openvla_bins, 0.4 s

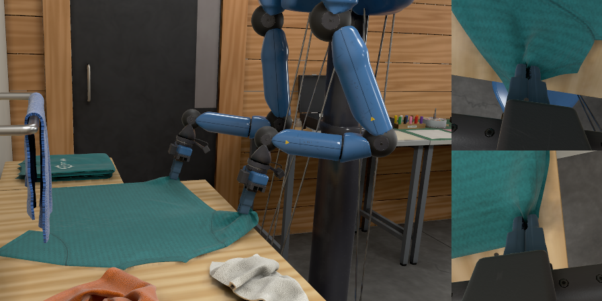R -195 95 1933, -31 94 13, -32 -24 92, 5. L 54 176 1550, -31 94 13, -32 -23 92, 4. Base. Camera 1384, 4 -97 -23

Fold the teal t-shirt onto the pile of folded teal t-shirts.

128 128 128 128 128 128 18 129 128 128 128 128 128 0 54 128 128
